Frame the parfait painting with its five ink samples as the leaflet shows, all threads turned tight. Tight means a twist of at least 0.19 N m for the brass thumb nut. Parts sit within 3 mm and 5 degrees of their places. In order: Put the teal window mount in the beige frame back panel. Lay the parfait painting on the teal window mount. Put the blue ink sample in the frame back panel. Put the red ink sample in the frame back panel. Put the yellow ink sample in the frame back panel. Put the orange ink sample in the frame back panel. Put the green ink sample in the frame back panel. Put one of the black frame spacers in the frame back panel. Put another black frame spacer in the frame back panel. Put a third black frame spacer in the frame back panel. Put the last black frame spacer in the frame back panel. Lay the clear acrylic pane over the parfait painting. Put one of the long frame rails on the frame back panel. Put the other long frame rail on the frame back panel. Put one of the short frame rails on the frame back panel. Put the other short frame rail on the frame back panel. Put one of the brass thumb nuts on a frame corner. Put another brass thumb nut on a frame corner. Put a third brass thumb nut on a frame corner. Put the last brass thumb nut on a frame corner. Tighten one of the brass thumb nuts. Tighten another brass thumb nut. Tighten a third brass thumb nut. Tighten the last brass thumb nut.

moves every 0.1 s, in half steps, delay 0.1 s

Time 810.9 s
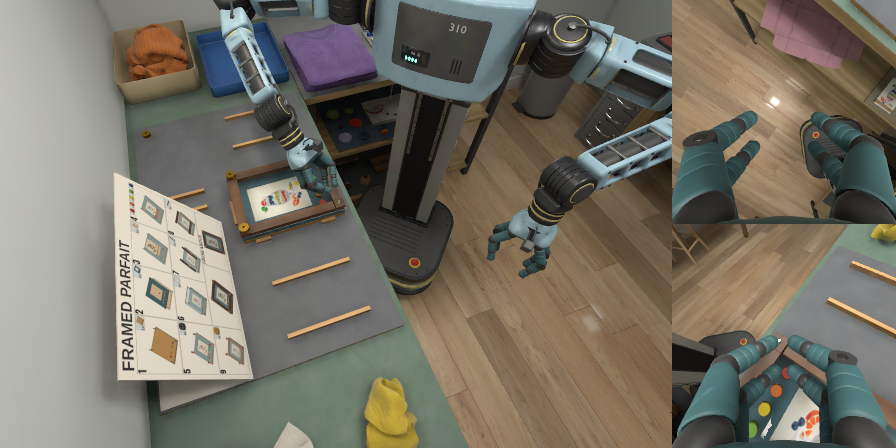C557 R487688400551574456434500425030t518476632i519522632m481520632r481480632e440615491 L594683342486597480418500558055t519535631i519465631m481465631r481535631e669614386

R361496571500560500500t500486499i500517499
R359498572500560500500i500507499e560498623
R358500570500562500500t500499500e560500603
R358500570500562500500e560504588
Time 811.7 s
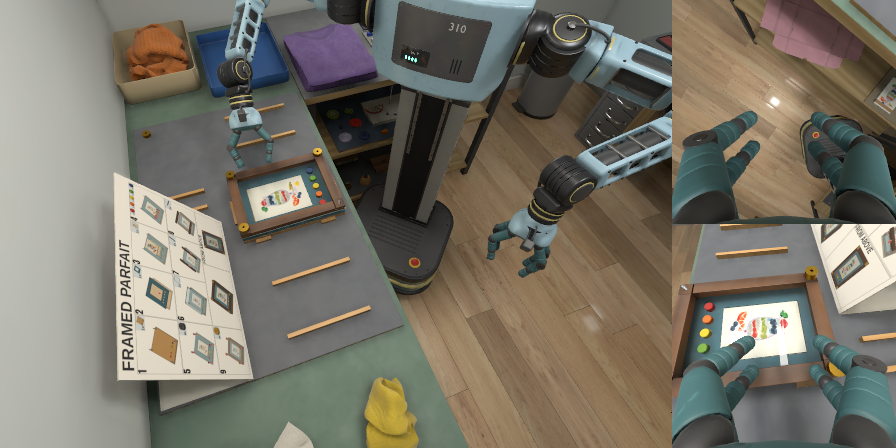C557 R438687423509574433401500487059t518463631i519538631m481537631r481463631e458615525 L594683342486597480418500558055t519535631i519465631m481465631r481535631e669615385

R357500572501564502500
R357500572501564502500
R357498572501562502500
R357498572500562500500e497490497
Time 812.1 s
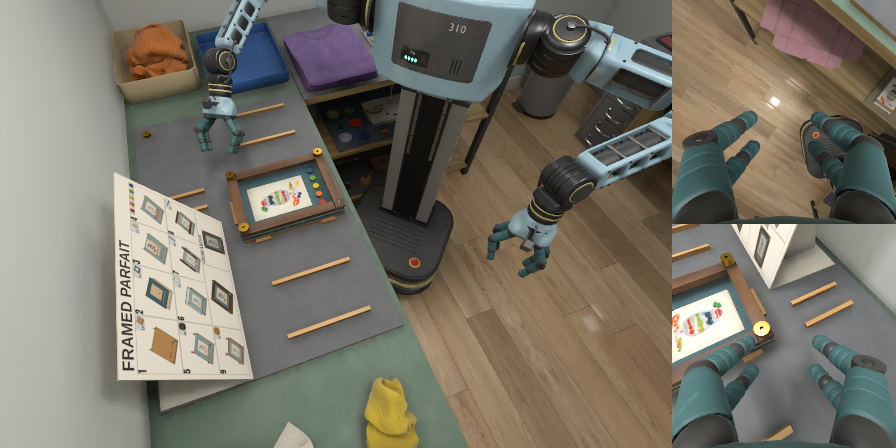C557 R413688435485574434403501523058t518463631i519537631m481537631r481463631e461613527 L594683342486597480418500558055t519535631i519465631m481465631r481535631e669615386

R355498573501562502500e486490488
R355500573501564502500e478492479
R357500572501564502500e471490473
R358500574501564502500e466492466
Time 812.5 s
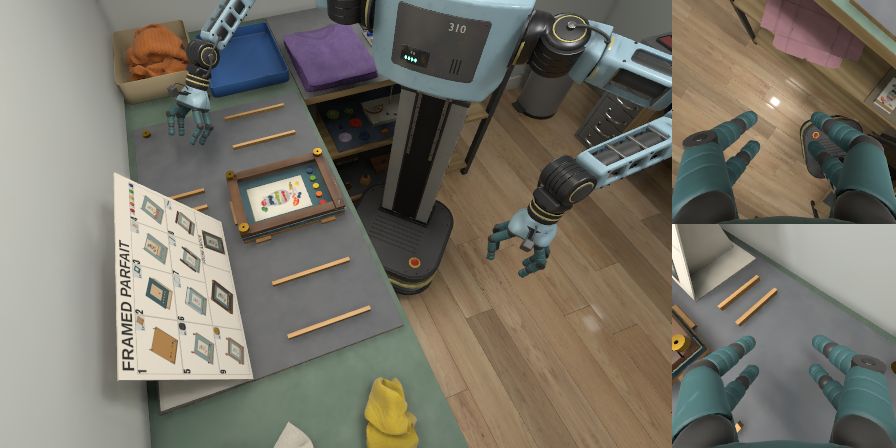C557 R388688447463574444417501556058t518463631i519537631m481537631r481463631e458612525 L594683342486597480418500558055t519535631i519465631m481465631r481535631e669615386

R359500572501562502500e460494456
R361504573501560502500e456502447
R364510569501560502500e452508437
R372524566501558502500
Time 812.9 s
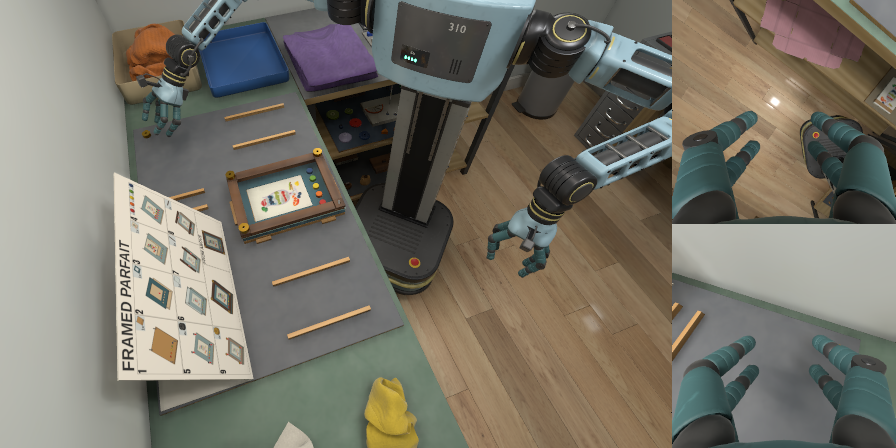C557 R364689459446574461442501581058t518463631i519537631m481537631r481463631e451612517 L594683342486597480418500558055t519535631i519465631m481465631r481535631e669615386

R382536560501552502500
R411546546501540502500
R439546530502528504500
R468534516
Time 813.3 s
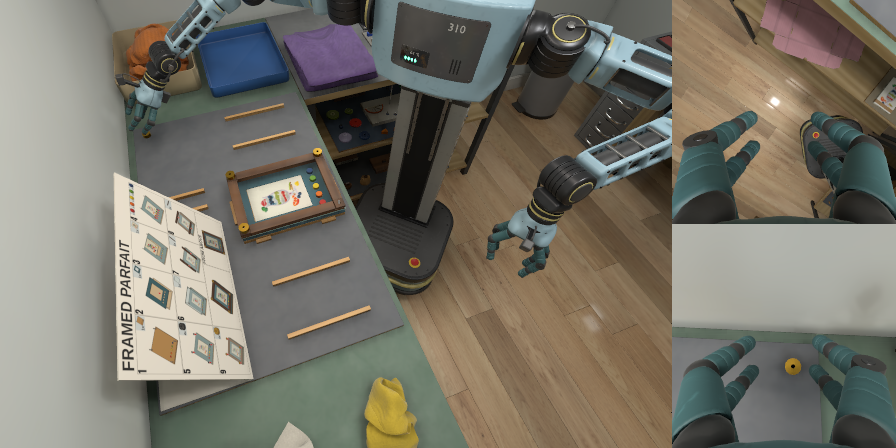C557 R347696468438575475464501593058t518463631i519537631m481537631r481463631e444616504 L594683342486597480418500558055t519535631i519465631m481465631r481535631e669615386

hold
hold
hold
hold
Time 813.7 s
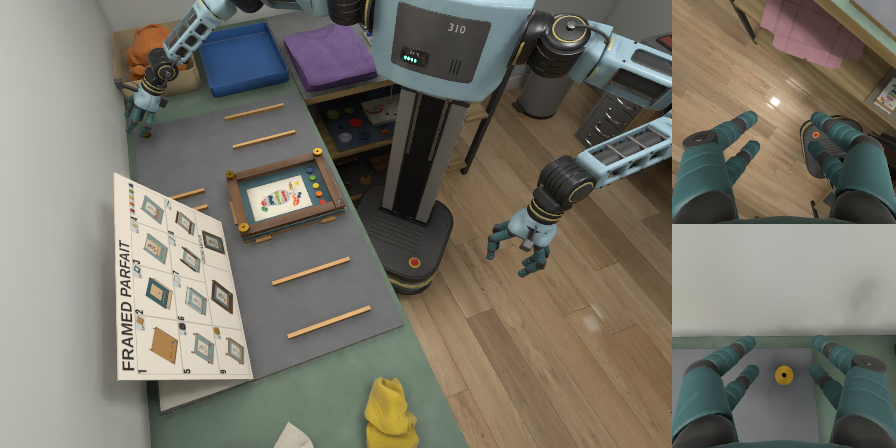C557 R345698469437574478467500594058t518463631i519537631m481537631r481463631e443617500 L594683342486597480418500558055t519535631i519465631m481465631r481535631e669615386

hold
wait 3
R504496500
hold
hold
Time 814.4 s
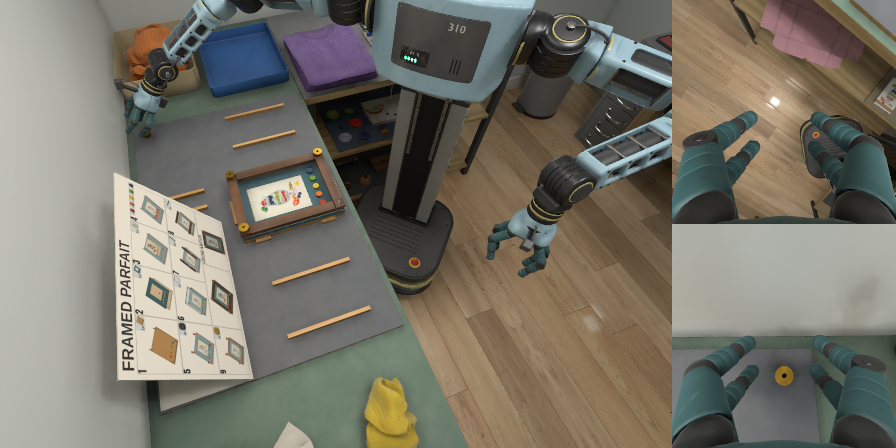C557 R345698469437574478467500594058t518463631i519537631m481537631r481463631e443617500 L594683342486597480418500558055t519535631i519465631m481465631r481535631e669615386

hold
hold
R505516502t500505500i500495500m500495500r500505500
R510534502502502499500
R510542502t500505500i500495500m500495500r500505500
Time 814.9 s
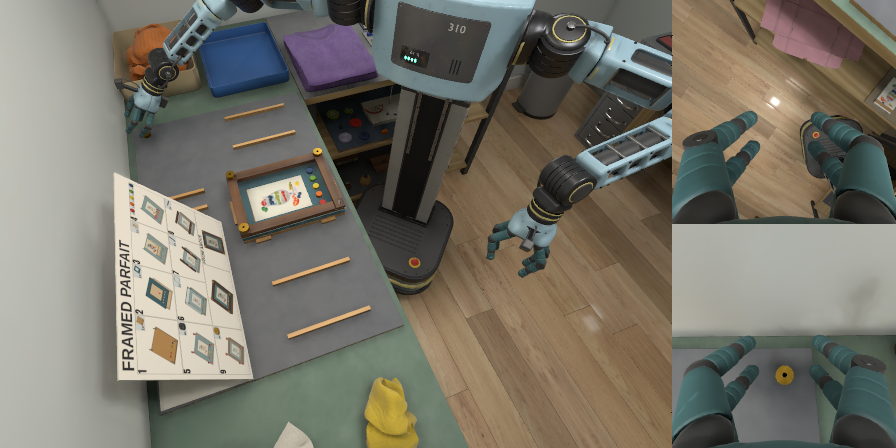C557 R346699469437574478467500594054t518465631i519536631m481535631r481465631e442617499 L594683342486597480418500558055t519535631i519465631m481465631r481535631e669615386

R504534500t500505500i500495500m500495500r500505500
R503522501t500505500i500495500m500495500r500505500
R501512502t500505500i500495500m500495500r500505500
R503504501t500505500i500495500m500495500r500505500
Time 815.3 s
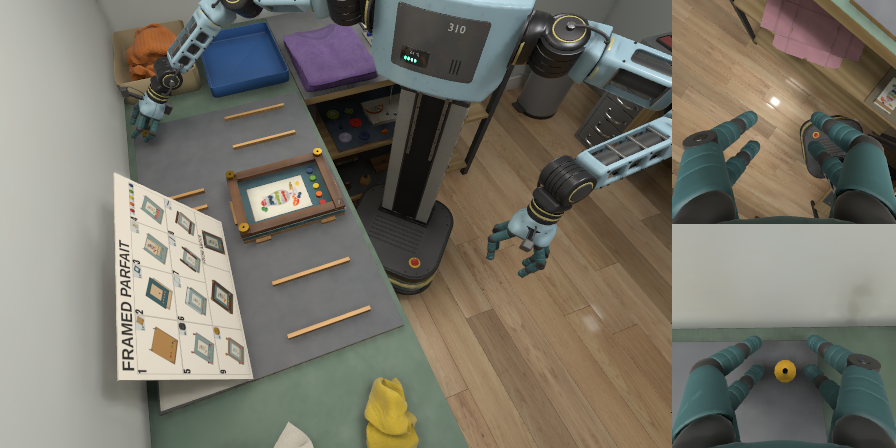C557 R346705469437574479468500595044t518470631i519531631m481530631r481469631e442619496 L594683342486597480418500558055t519535631i519465631m481465631r481535631e669615386

Rt500505500i500495500m500495500r500505500
Rt500505500i500495500m500495500r500505500
Rt500505500i500495500m500495500r500505500
Rt500505500i500494500m500495500r500505500
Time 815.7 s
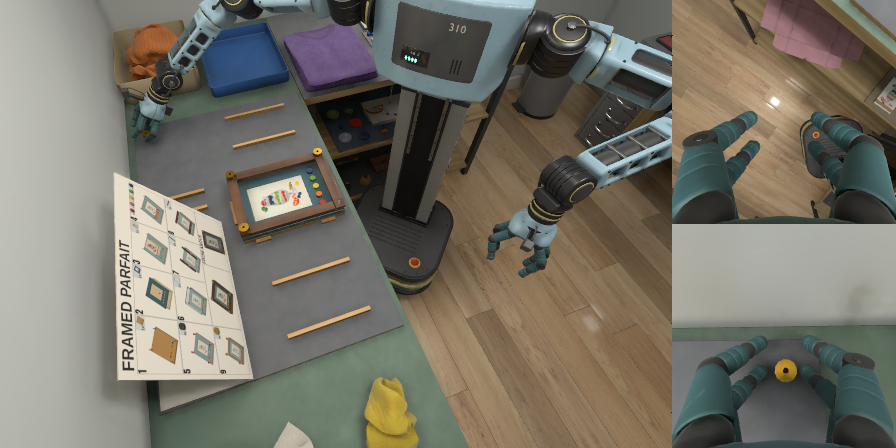C557 R347706469437574479468500595032t518477631i519525631m481524631r481473631e442620496 L594683342486597480418500558055t519535631i519465631m481465631r481535631e669615386

Rt500505500i500495500m500495500r500505500
Rt500505500i500495500m500495500r500506500
Rt500505500i500495500m500495500r500506500
Rt500505500i500495500m500495500r500506500
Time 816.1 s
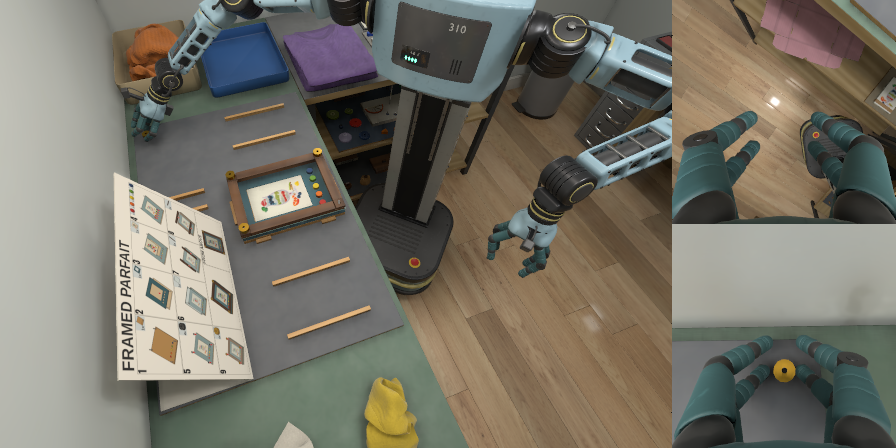C557 R347705469437574478468500595020t518483631i519519631m481519631r481476632e442620496 L594683342486597480418500558055t519535631i519465631m481465631r481535631e669615386

Rt500505500i500495500m500494500r500506500
Rt500505500i500495500m500499500r500507500
Rt500505500i500495500r500502499
Rt500505500i500495500
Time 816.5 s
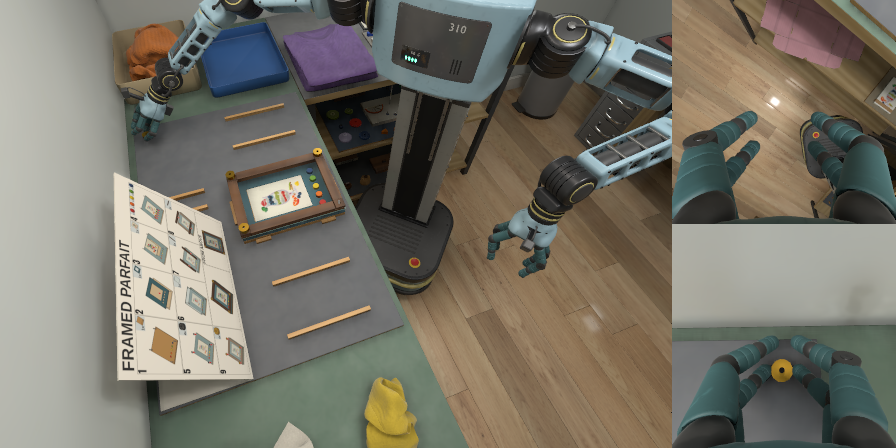C557 R347705469437574478468500595008t518489631i519514631m481517632r481478632e442620496 L594683342486597480418500558055t519535631i519465631m481465631r481535631e669615386

Rt500505500i500495500
R501496502t500505500i500495500
R501484502i500495500
R504466500500498500500t500502499i500497499m500496499r500504499
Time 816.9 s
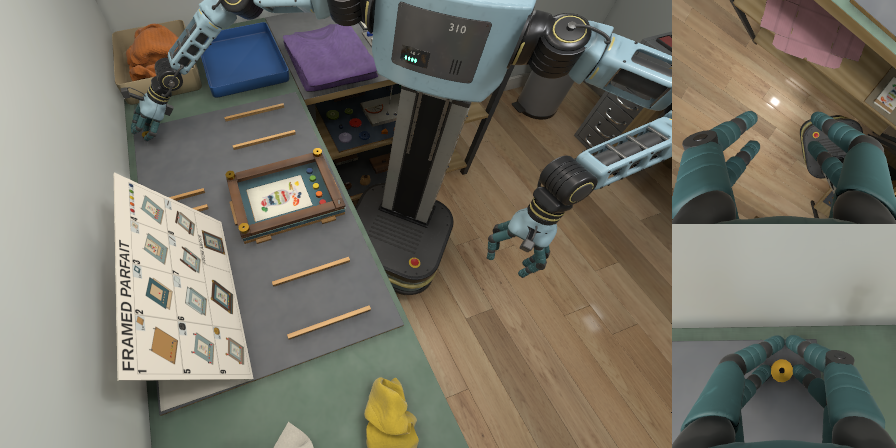C557 R347705469437574479468500595000t518494631i519509631m481517632r481478631e442619497 L594683342486597480418500558055t519535631i519465631m481465631r481535631e669615386

R513444495500494500500t500504497i500493496m500490497r500509497
R533430486500486500500t500502498i500496497m500493498r500506498
R567424468500472500500
R600430450498458501500
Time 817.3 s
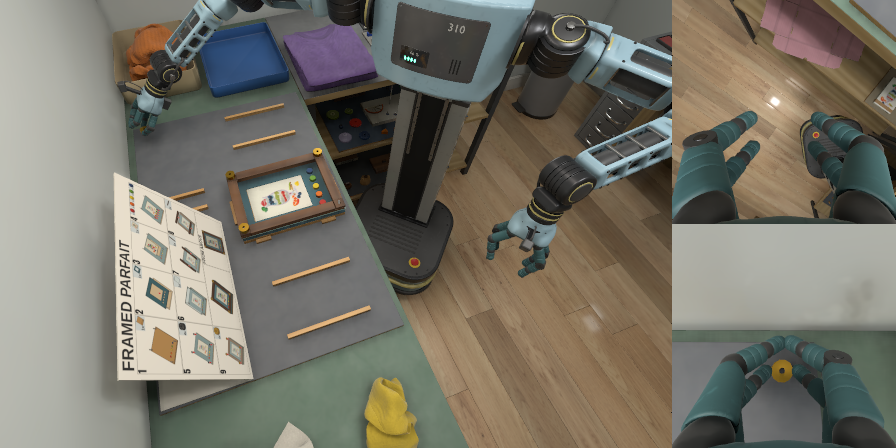C557 R349697467438575476463499593000t518495630i519507631m481516631r481479631e445615507 L594683342486597480418500558055t519535631i519465631m481465631r481535631e669615386

R625444437498446501500
R639462429498440501500
R644478425499436498500e547490561
R648490423499434498500e541498548
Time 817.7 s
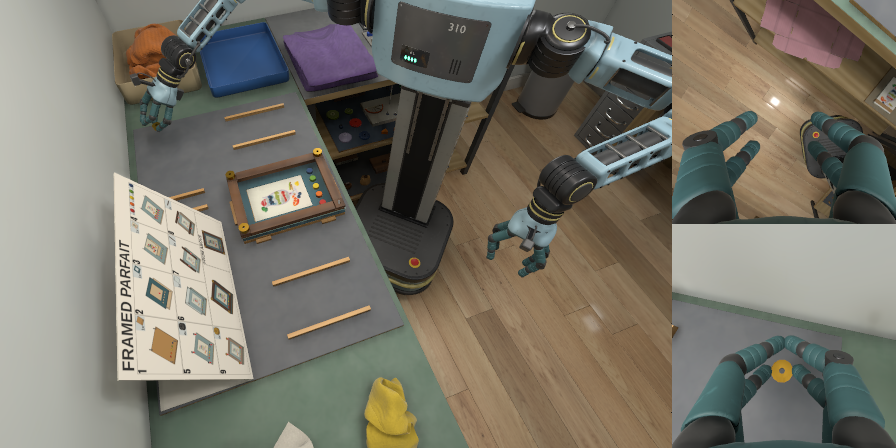C557 R370688457447574459438499578000t518494630i519508630m481516631r481479631e454611521 L594683342486597480418500558055t519535631i519465631m481465631r481535631e669615386

R648496423499434498500e536504539
R649498425499434498500e530506531
R649500425499436498500e522508521
R649500425499436498500e517514515
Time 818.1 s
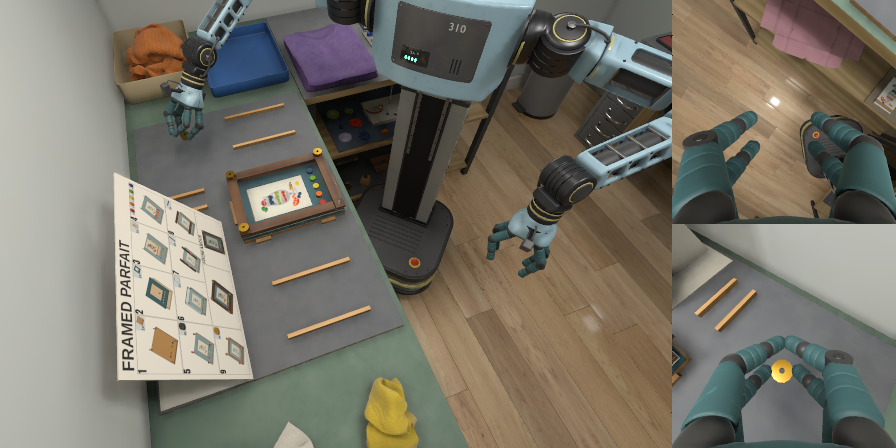C557 R395687444466575443413499550000t518494630i519508630m481516631r481479631e460611526 L594683342486597480418500558055t519535631i519465631m481465631r481535631e669615385

R649498425499436498500
R649498425499434498500
R649498427498434496500
R649500427498434496500
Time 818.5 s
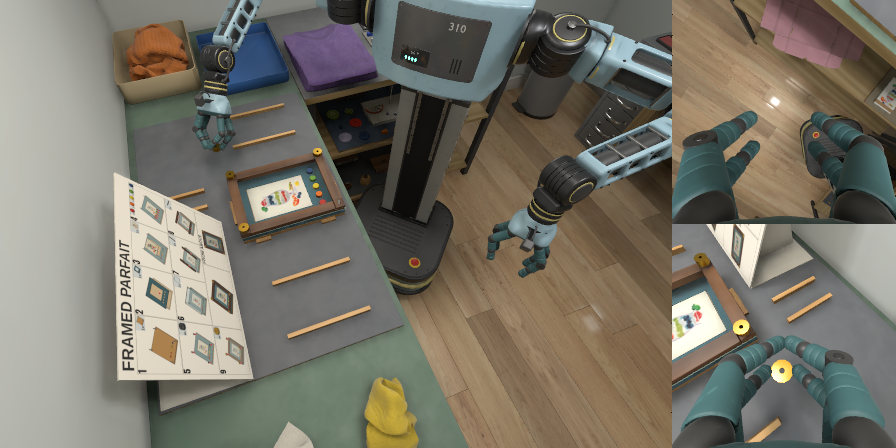C557 R420687432489575435401499515000t518494630i519508630m481516631r481479631e460612527 L594683342486597480418500558055t519535631i519465631m481465631r481535631e669615385

R648500428499436498500e473512472
R648500428499436498500
R648498428499436498500
R648498430499436498500
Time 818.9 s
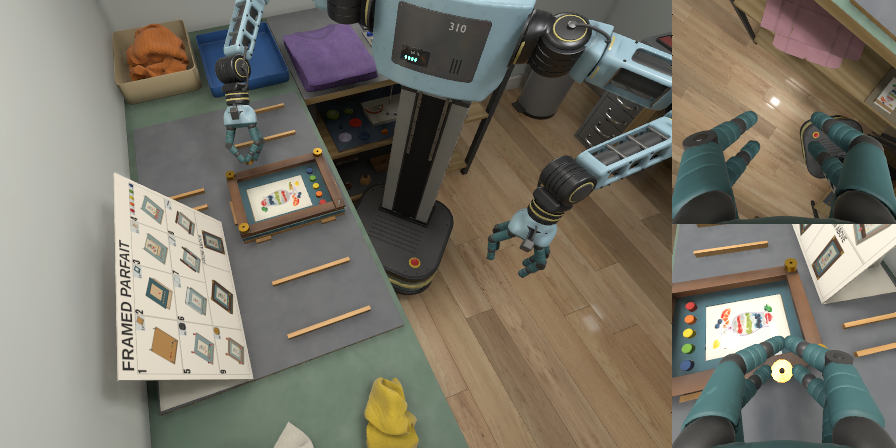C557 R445687419514575435402499479000t518494630i519508630m481516631r481479631e454614521 L594683342486597480418500558055t519535631i519465631m481465631r481535631e669614385

R648500430499436498500
R647500432499436498500
R644500434499436498500
R642502435499438498500
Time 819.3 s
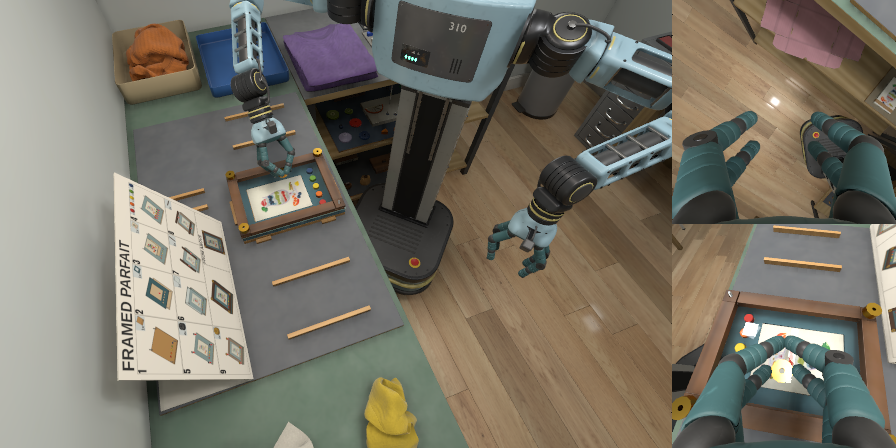C557 R470687408536575445417499445000t518494630i519508630m481516631r481479631e445614505 L594683342486597480418500558055t519535631i519465631m481465631r481535631e669614385

R638504436499440498500
R625508441499446498500
R604512453499456498500e482510378
R576516469499470498500e491504406
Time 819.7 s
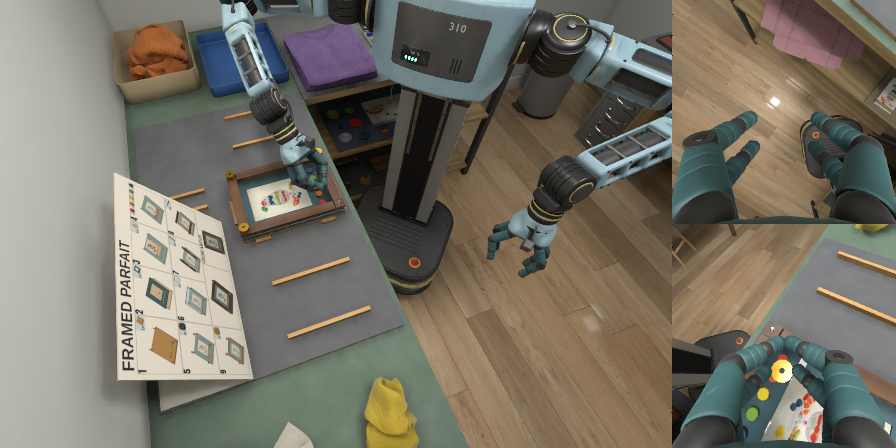C557 R490688399551575458437500422000t518494630i519508630m481516631r481479631e439616488 L594683342486597480418500558055t519535631i519465631m481465631r481535631e669614386

R543510484499482498500e498502442
hold
R505500502500498500500
hold
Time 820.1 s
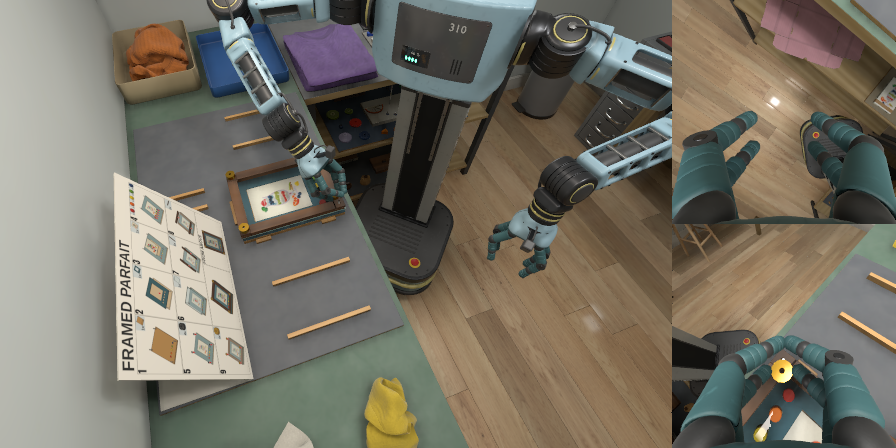C557 R500690394557574466449500414000t518494630i519508630m481516631r481479631e438616476 L594683342486597480418500558055t519535631i519465631m481465631r481535631e669614386

R501500502
hold
hold
hold
hold
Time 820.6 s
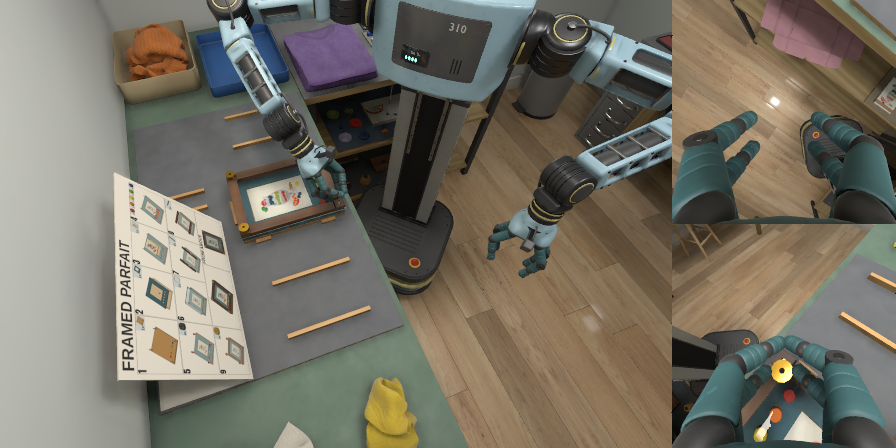C557 R500690394557575466449500414000t518494630i519508630m481516631r481479631e438616476 L594683342486597480418500558055t519535631i519465631m481465631r481535631e669614386

hold
hold
R499500503
hold
hold
R499500503
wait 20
Ri500497499
hold
hold
hold
R512502493
R522504484
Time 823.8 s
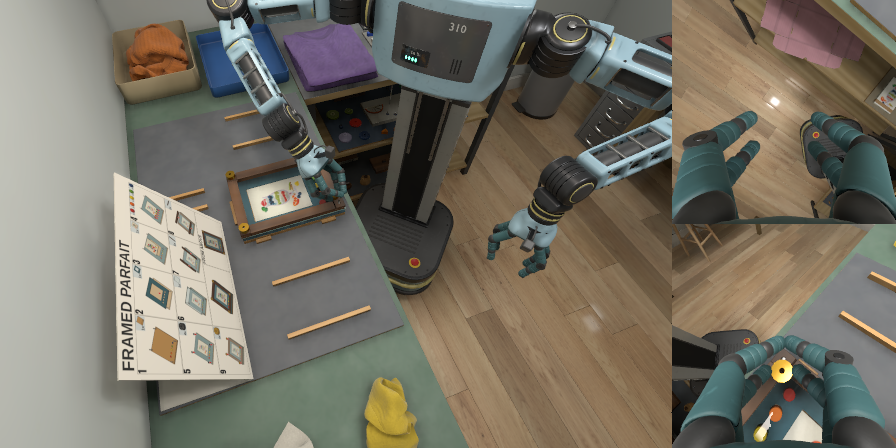C557 R500691395557575466449500414000t518495630i519508631m481516631r481479631e438616475 L594683342486597480418500558055t519535631i519465631m481465631r481535631e669614386

R522508484
R511508491
R504508498
R501508502
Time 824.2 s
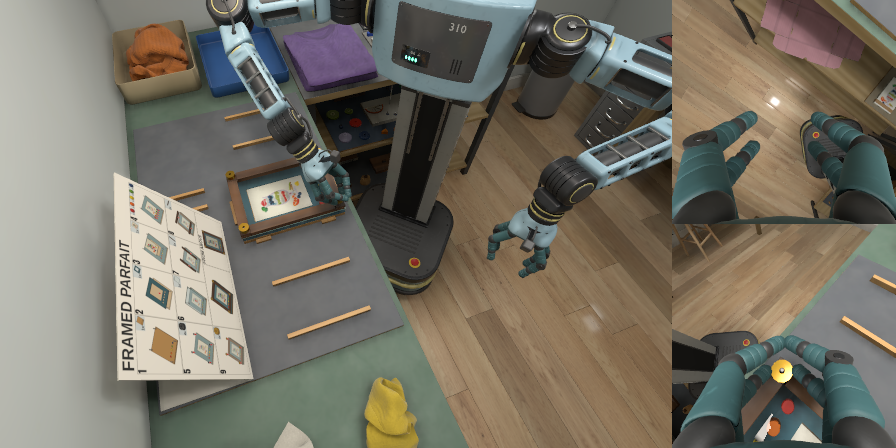C557 R503692392557575466449500414000t518495630i519508631m481516631r481479631e439617472 L594683341486597480418500558055t519535631i519465631m481465631r481535631e669614386

R501508502
R501508502
hold
hold
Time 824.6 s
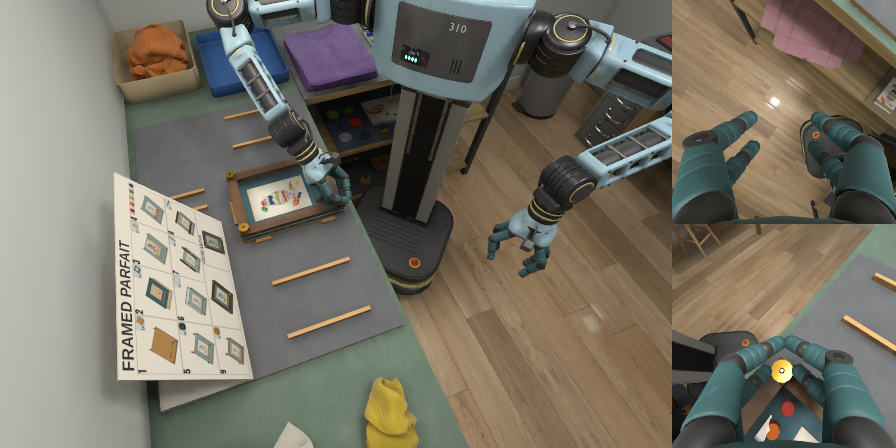C557 R503694392557575466449500414000t518495630i519508631m481516631r481479631e439618471 L594683342486597480418500558055t519535631i519465631m481465631r481535631e669614386

hold
Ri500496498
hold
Rt500498500i500500499m500497498r500504499
Rt500490501i500509501m500503500r500501500
Rt500483501i500516501m500508500r500497500
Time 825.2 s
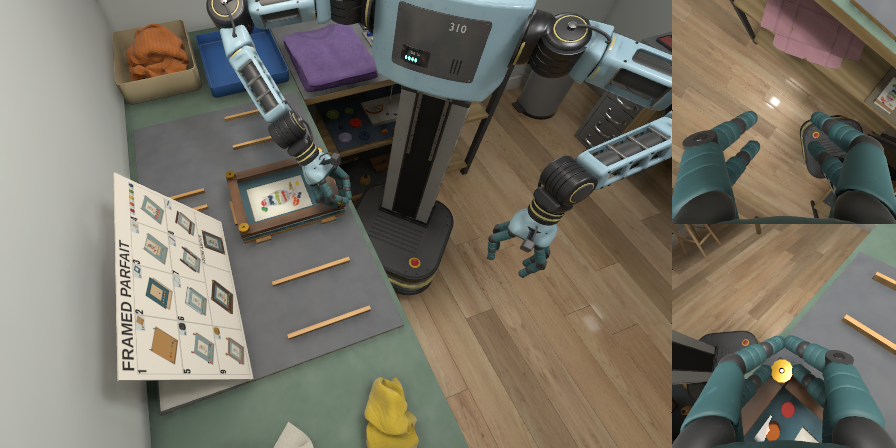C557 R503694392557575466449500414001t518492631i519509630m481517631r481478631e439618471 L594683342486597480418500558055t519535631i519465631m481465631r481535631e669614386

Rt500483500i500516501m500508500r500497500
Rt500489500r500497500
hold
hold
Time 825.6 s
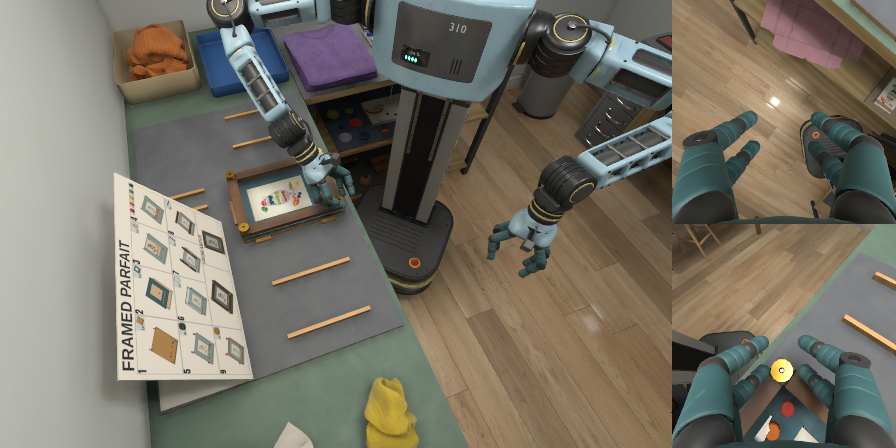C557 R503694392557575466449500414033t518475631i519524631m481525631r481475631e439618471 L594683342486597480418500558055t519535631i519465631m481465631r481535631e669614386

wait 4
Lt500501500i500498500m500499500r500501500
Lt500508502i500492502m500492502r500508502
Lt500518502i500482502m500482502r500518502
Lt500525501i500476501m500476501r500526501
Lt500523499i500476499m500476499r500524499
